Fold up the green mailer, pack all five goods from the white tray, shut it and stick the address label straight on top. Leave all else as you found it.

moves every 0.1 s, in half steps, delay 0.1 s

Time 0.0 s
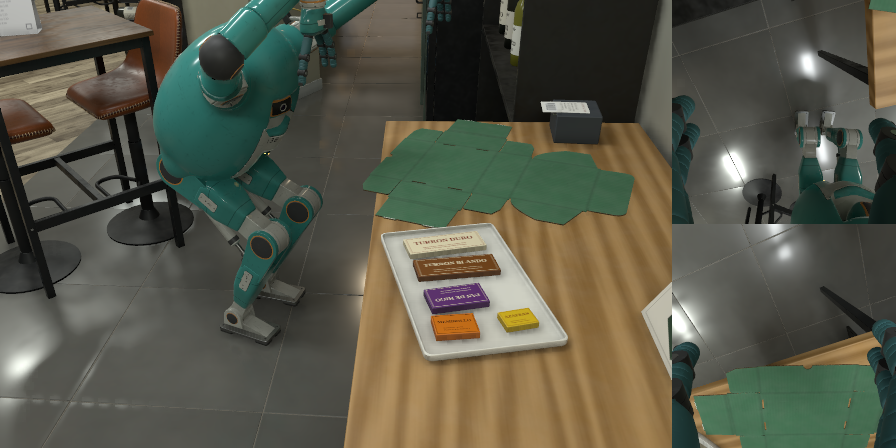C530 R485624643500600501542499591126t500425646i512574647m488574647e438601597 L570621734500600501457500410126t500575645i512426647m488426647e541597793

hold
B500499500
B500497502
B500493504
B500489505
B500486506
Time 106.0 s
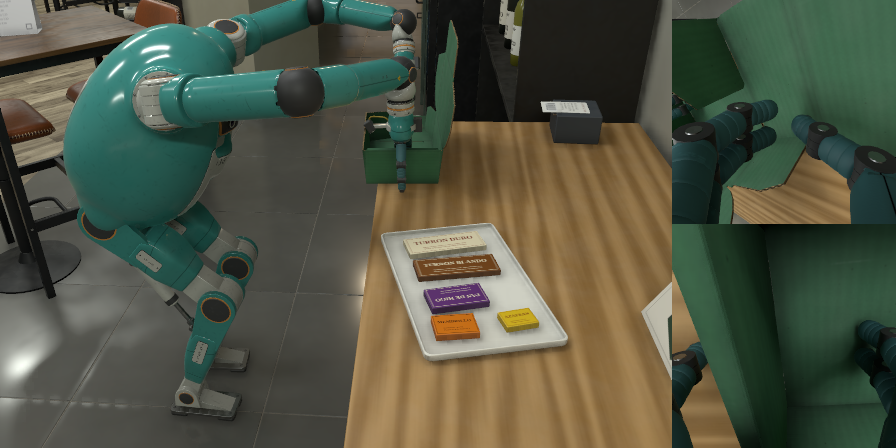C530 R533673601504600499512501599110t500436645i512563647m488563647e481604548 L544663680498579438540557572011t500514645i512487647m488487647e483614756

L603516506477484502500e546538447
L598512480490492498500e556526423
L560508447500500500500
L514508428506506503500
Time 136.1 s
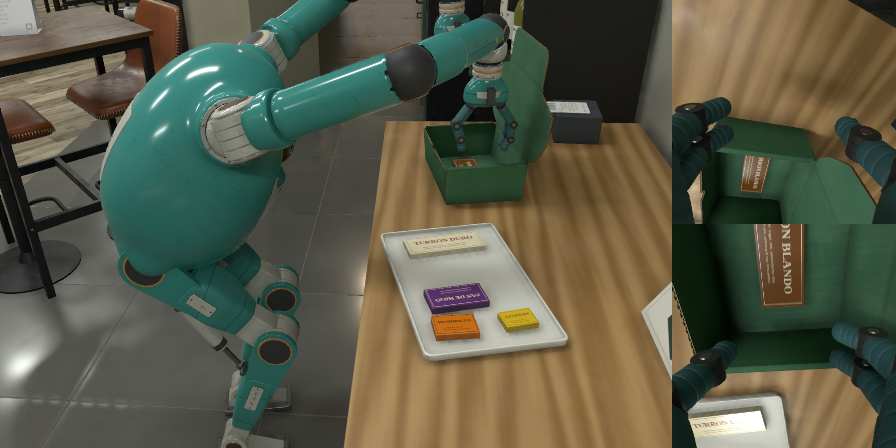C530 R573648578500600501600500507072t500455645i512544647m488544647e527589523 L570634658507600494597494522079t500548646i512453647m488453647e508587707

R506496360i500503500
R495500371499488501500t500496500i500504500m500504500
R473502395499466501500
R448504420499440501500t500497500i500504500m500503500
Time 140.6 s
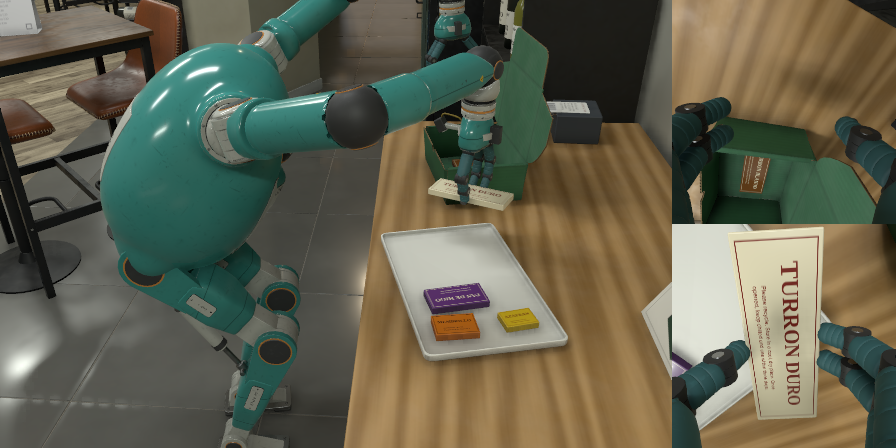C530 R561649535499600500561501579049t500466645i512532646m488532646e504592484 L570634658507600494597494522079t500548646i512453647m488453647e508587707

R556494535500594497500e540490547 L500500500
R555492536500592497500e539488552
R549494545500584497500
R527494577500552497500
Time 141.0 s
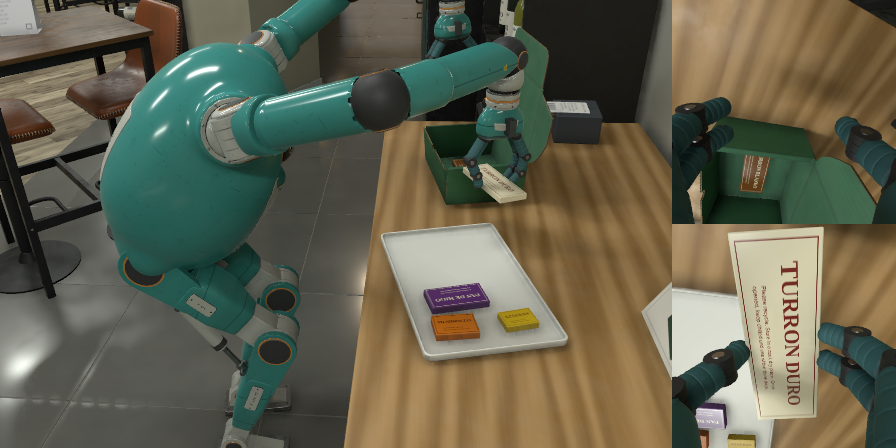C530 R573648543499600500598501522049t500466645i512532646m488532646e514590495 L570634658507600494597494522079t500548646i512453647m488453647e508587707

R505496612499520499500
R494496629e538490580
R492498630e533488585
R494498629501498499500e530490591
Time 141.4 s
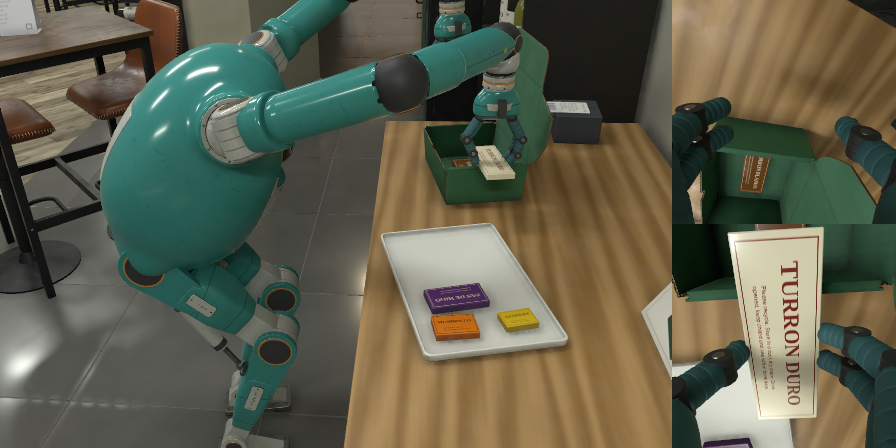C530 R574648566499600499600501506049t500466645i512532646m488532646e523589510 L570634658507600494597494522079t500548646i512453647m488453647e508587707

R494500629e527496597
R492512627e525506601
R493534616e521518594
R496572579e519534563
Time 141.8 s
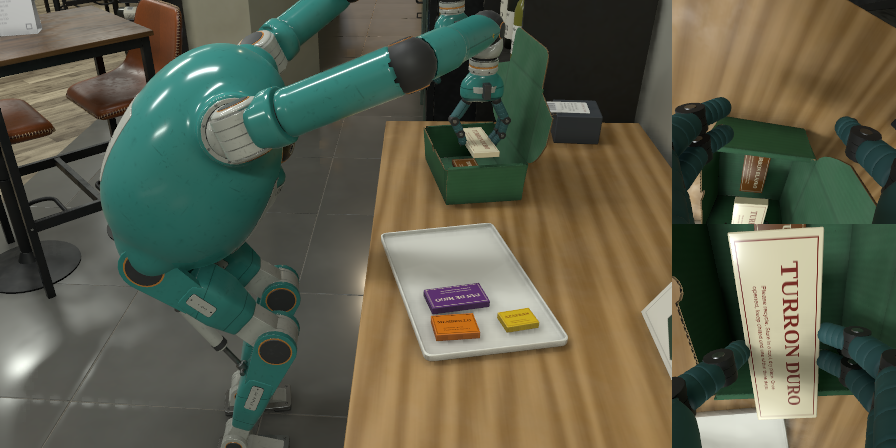C530 R572649594499600500600501507049t500466645i512532646m488532646e529588531 L570634658507600494597494522079t500548646i512453647m488453647e508587707

R498602538
R501592510
R501562501
R500530500
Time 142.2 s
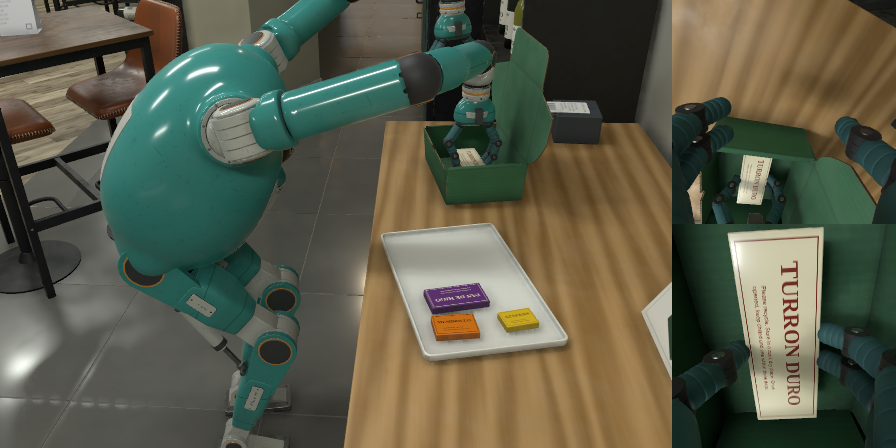C530 R572668602499600500600501507049t500466645i512532646m488532646e532597540 L570634658507600494597494522079t500548646i512453647m488453647e508587707

hold
hold
R500500500t500518496i500485497m500486497
R500500500t500506499i500495499m500495499
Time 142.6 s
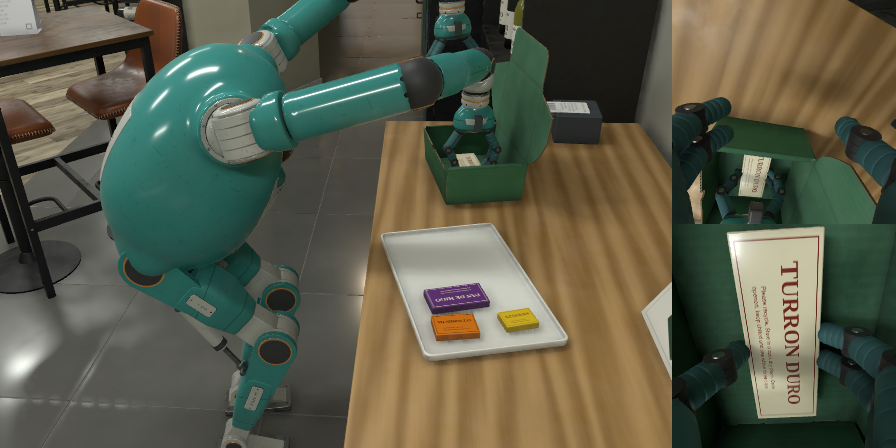C530 R572670602500600500600500507049t500466645i512532646m488532646e533599539 L570634658507600494597494522079t500548646i512453647m488453647e508587707

Rt500499500i500501500m500501500
Rt500498500i500502500m500502500
Rt500497500i500503500m500503500
Ri500503500m500503500
hold
Ri500503500m500502500
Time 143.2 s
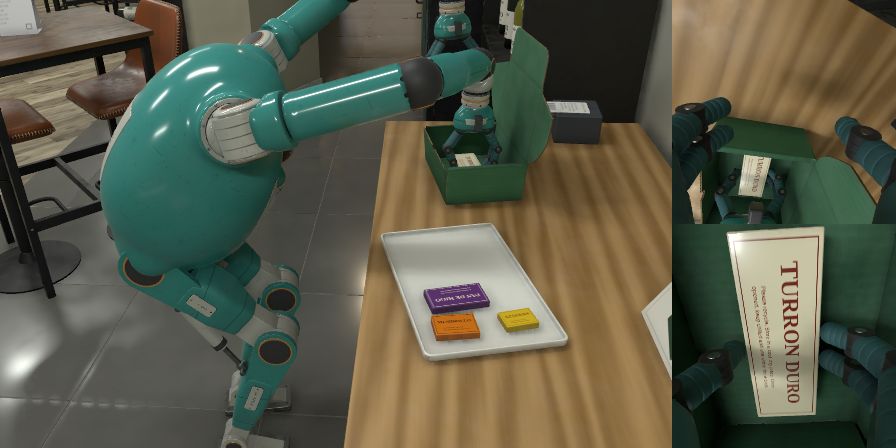C530 R572670602500600500600500507056t500462645i512536646m488536646e533599539 L570634658507600494597494522079t500548646i512453647m488453647e508587707

R500494500t500497500i500505500m500505500
R500466500t500495500i500506500m500506500
R500434494e489462497
R502406470
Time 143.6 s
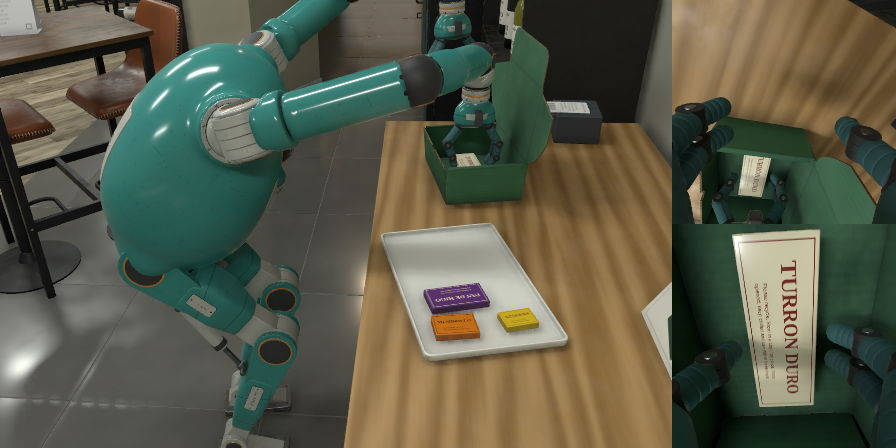C530 R572665602500600500600500507064t500458645i512541646m488540646e533598539 L570634658507600494597494522079t500548646i512453647m488453647e508587707

R502400439t500497500i500503500m500503500
R504430401
R506466371t500496500i500504500m500504500e475484399
R508488359m500504500e468490395
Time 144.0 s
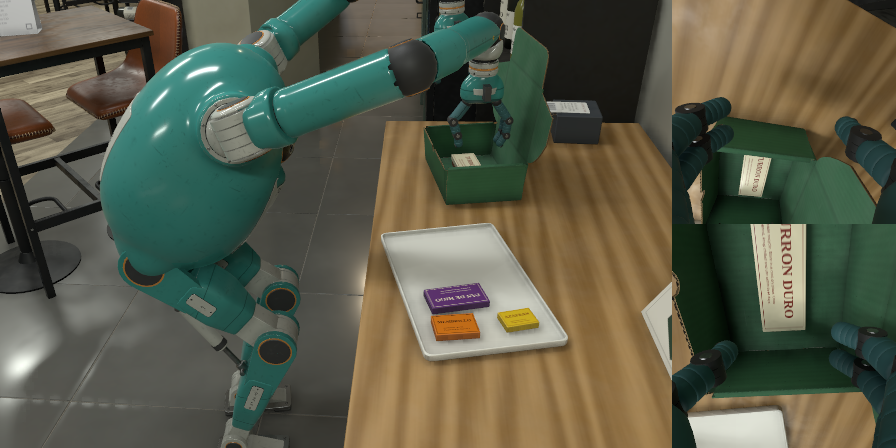C530 R573648586500600500600500507071t500455645i512544646m488543646e529589529 L570634658507600494597494522079t500548646i512453647m488453647e508587707

R508494356t500497500i500503500
R507498354t500496500i500504500m500504500
R501500357499494501500
R474500364499466501500t500497500i500504500m500503500e442508406
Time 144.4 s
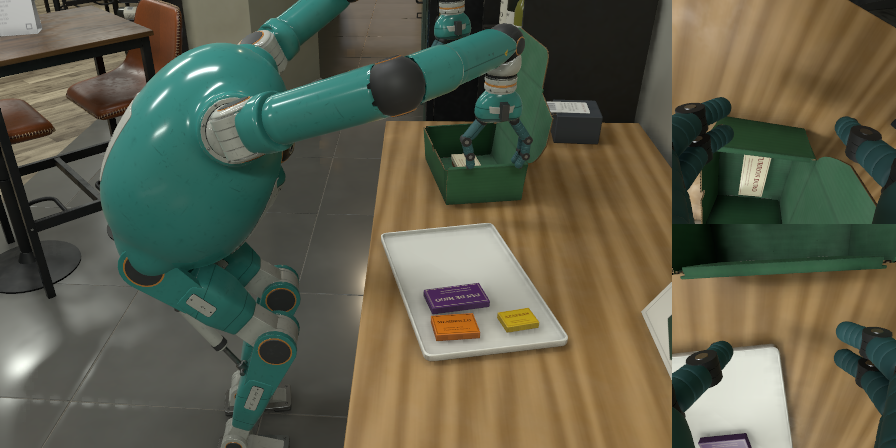C530 R575647554500600501600499507079t500451645i512547647m488548646e521589506 L570634658507600494597494522079t500548646i512453647m488453647e508587707

R444504370499436501500t500497500m500503500e425508400
R428504377499418501500i500503500e412512401
R423504380500412503500t500497500m500503500
R421504379500410503500i500502500
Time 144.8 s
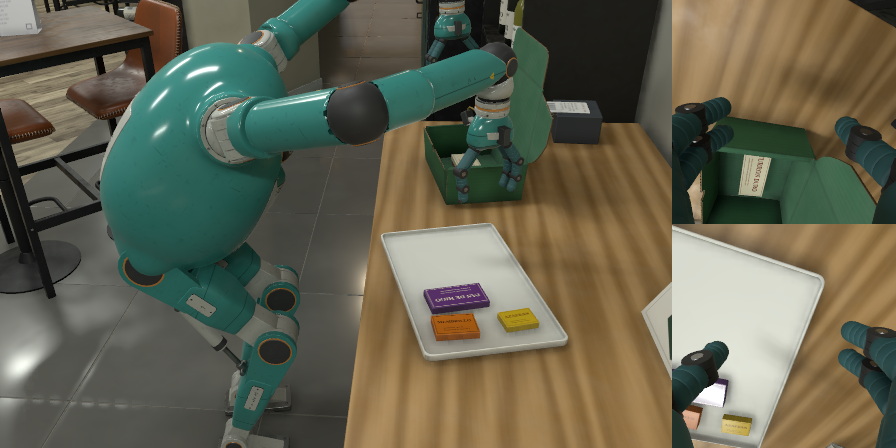C530 R563648527501600500585499553085t500448645i512551647m488551646e505591485 L570634658507600494597494522079t500548646i512453647m488453647e508587707

R420506377499410504500t500497500i500503500m500503500
R420504380500408503500
R420504380500408503500t500497500i500503500m500503500
R421506379500408503500
